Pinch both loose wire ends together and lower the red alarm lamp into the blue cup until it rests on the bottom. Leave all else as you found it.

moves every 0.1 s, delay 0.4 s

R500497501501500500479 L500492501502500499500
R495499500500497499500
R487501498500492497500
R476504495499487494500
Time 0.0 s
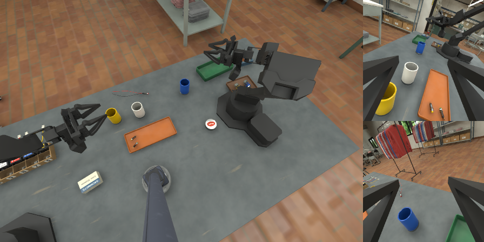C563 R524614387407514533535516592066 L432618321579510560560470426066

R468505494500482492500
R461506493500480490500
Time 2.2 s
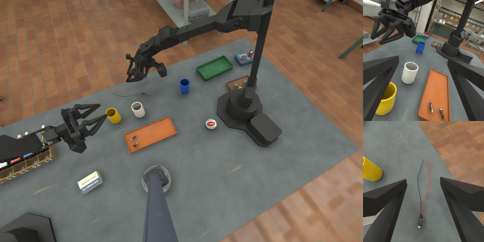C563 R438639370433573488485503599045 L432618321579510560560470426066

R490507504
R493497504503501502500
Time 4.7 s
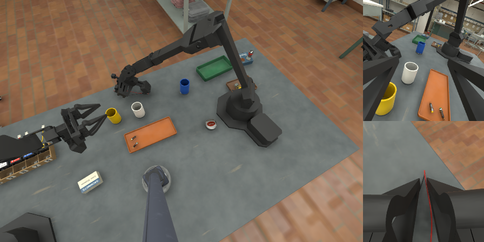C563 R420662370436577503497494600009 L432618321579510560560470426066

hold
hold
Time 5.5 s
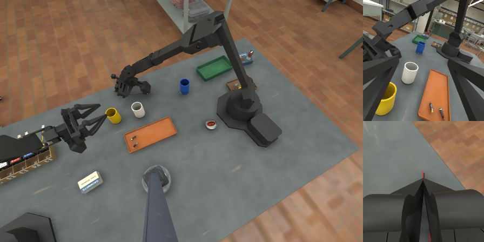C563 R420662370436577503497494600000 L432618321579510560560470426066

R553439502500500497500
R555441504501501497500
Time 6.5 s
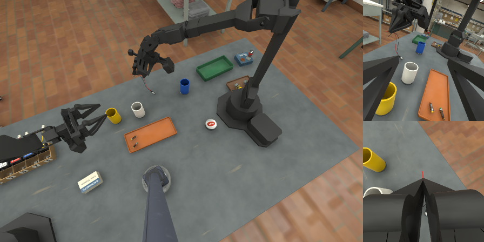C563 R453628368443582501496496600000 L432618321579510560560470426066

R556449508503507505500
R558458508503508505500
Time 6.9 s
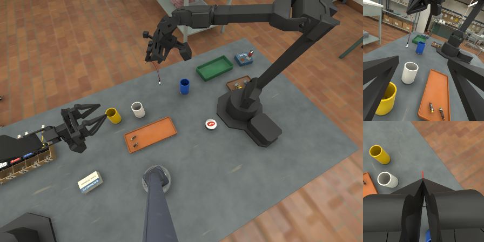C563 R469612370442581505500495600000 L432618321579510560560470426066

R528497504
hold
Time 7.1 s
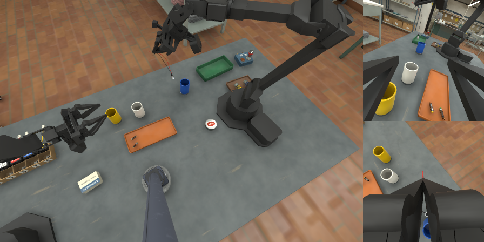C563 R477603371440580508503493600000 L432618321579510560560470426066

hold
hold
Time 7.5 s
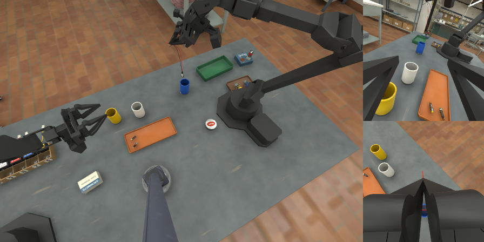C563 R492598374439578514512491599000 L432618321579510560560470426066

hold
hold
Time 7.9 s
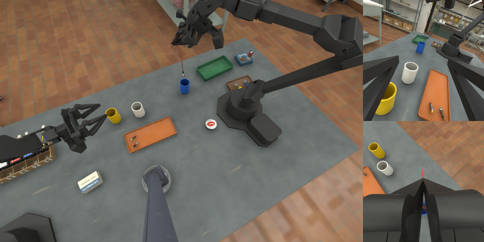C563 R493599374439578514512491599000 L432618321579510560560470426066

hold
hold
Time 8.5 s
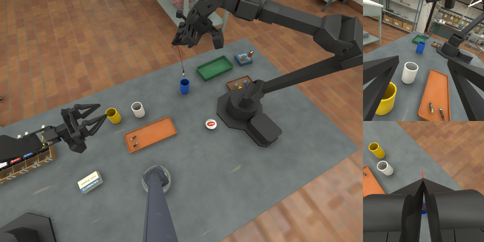C563 R493599374439578514512491599000 L432618321579510560560470426066

R502503500
R503511501
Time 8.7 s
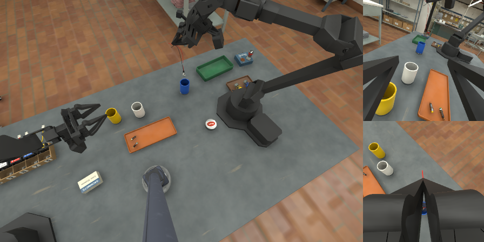C563 R493599374439578514512491599000 L432618321579510560560470426066

R503520501
R502526501
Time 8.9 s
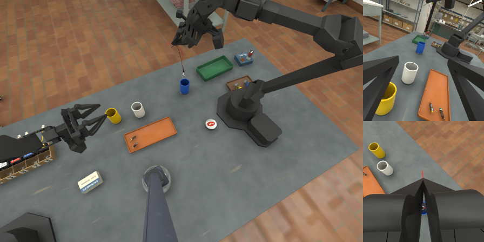C563 R493599374439578514512491599000 L432618321579510560560470426066

R501527500
R500527500
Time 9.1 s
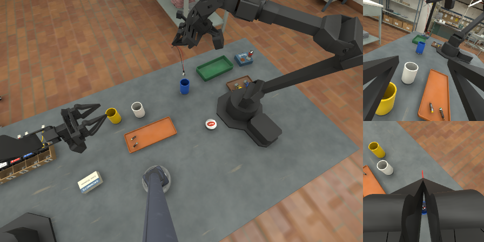C563 R493600374439578514512491599000 L432618321579510560560470426066

R499528500
R498531499500500502500
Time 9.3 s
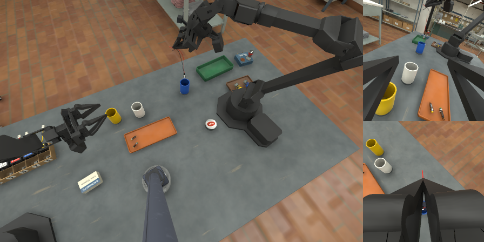C563 R494604374439578514512491599000 L432618321579510560560470426066

R498534499
R498533499
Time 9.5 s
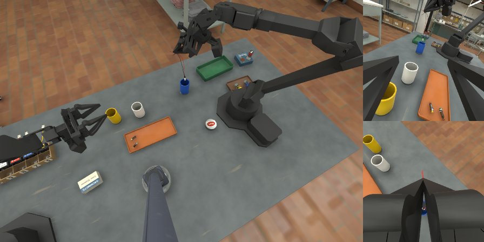C563 R494609374439578514512491599000 L432618321579510560560470426066

R499529499
R499523499
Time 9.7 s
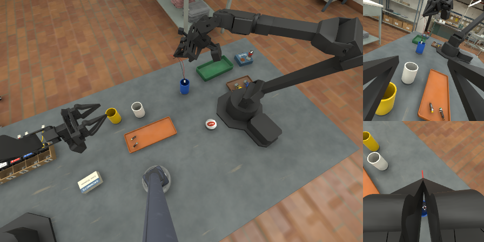C563 R494613374439578515512491599000 L432618321579510560560470426066

R499514499
hold
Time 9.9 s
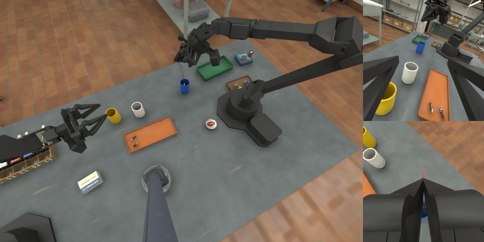C563 R494619374438578514512491599000 L432618321579510560560470426066

R499502500
hold
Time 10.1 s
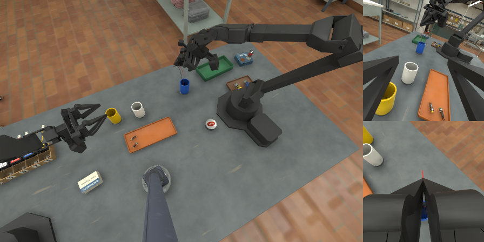C563 R494624374438577514512491599000 L432618321579510560560470426066

hold
hold
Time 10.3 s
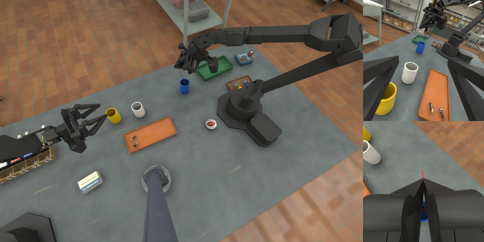C563 R494626374438577514512491599000 L432618321579510560560470425066

hold
hold
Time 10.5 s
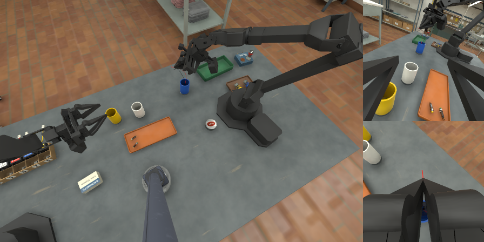C563 R494627374438577514512491599000 L432618321579510560560470425066

R499499501500500501540
R499499501500500501540
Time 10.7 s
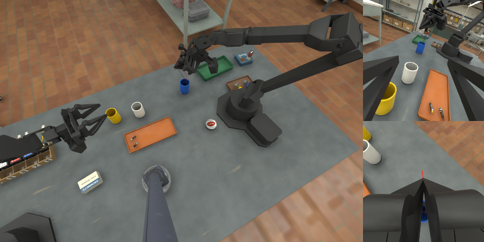C563 R494627374438577514512491599000 L432618321579510560560470425066

R499499501500500501540
R499499501500501500532
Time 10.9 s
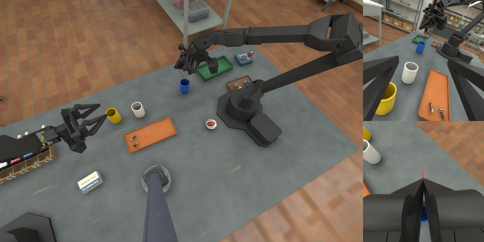C563 R494627374438577514512491599000 L432618321579510560560470425066

hold
hold
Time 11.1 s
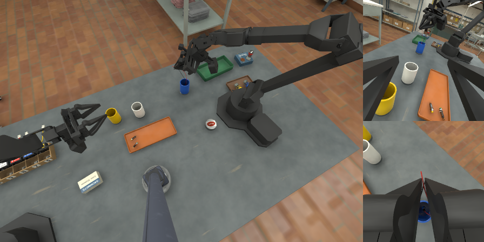C563 R494627373438577514511491599008 L432618321579510560560470425066

hold
hold
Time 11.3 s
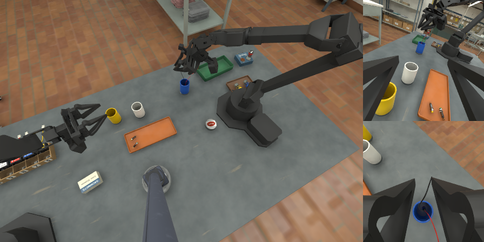C563 R494627373438577514511491599026 L432618321579510560560470425066

hold
R501488500
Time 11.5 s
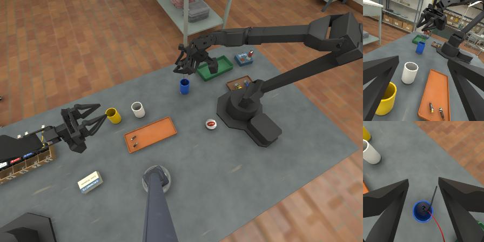C563 R494627374438578514512492599044 L432618321579510560560470425066

R504473499
R510455499
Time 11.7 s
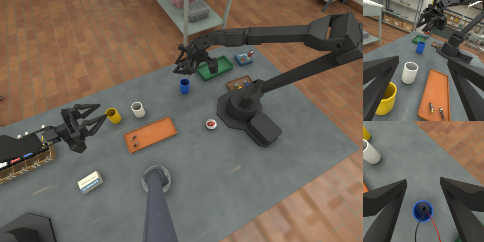C563 R494627374439578514512492599045 L432618321579510560560470425066

R515439500
R521433500
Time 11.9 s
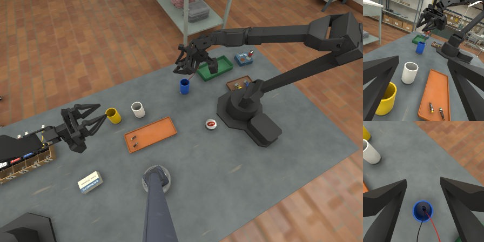C563 R494627374439578514512492599045 L432618321579510560560470425066

R526433498
R526440497
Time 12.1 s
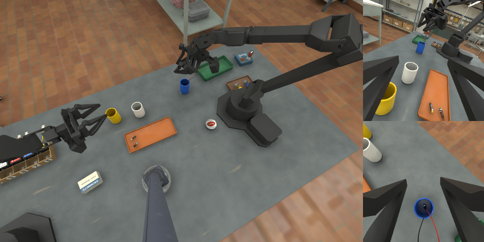C563 R495625373440579513512493599045 L432618321579510560560470425066

R523450496
R515464497
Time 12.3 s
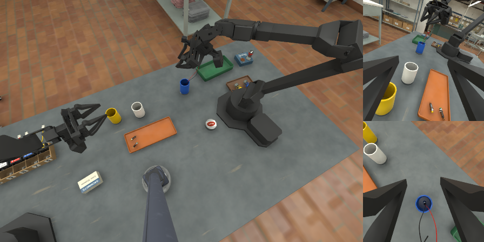C563 R498616373440579513512492599045 L432618321579510560560470425066

R508477498
hold
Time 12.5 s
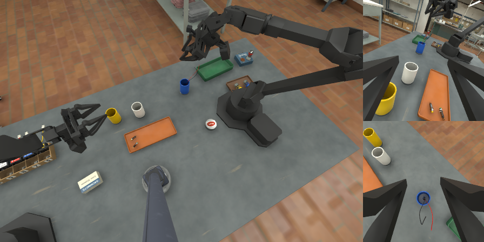C563 R502607372439578513512492599045 L432618321579510560560470425066

hold
R499490501
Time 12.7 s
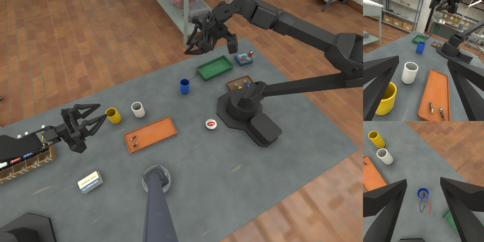C563 R506601372440579514512492599045 L432618321579510560560470425066

hold
R499490501
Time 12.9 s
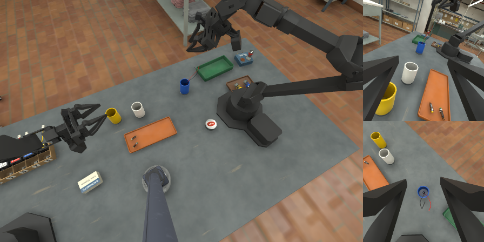C563 R507599371440579513512492599045 L432618321579510560560470425066

hold
hold
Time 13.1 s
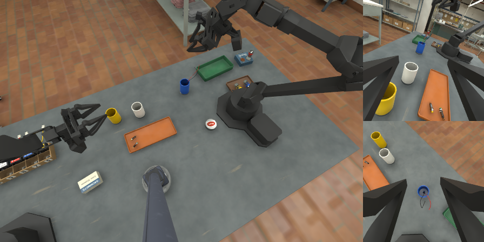C563 R507599371440579513512492599045 L432618321579510560560470425066

hold
hold
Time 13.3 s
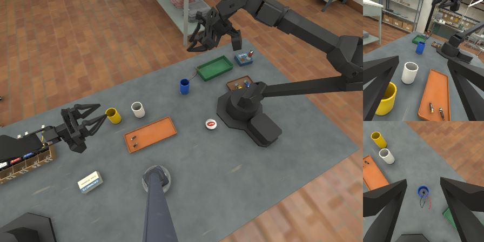C563 R507598371440579513512492599045 L432618321579510560560470425066

hold
hold
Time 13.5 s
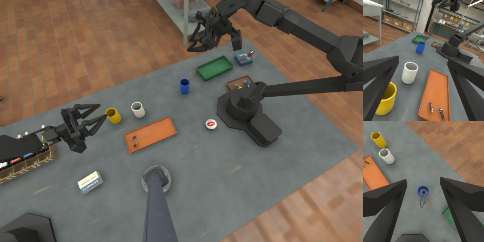C563 R507598371440579513512492599045 L432618321579510560560470425066

hold
hold
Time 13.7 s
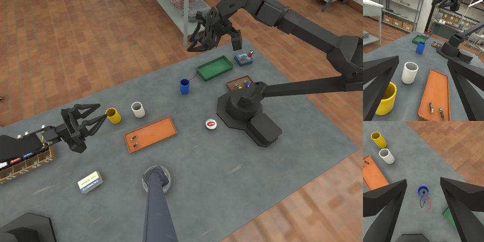C563 R507598371440579513512492599045 L432618321579510560560470425066

done
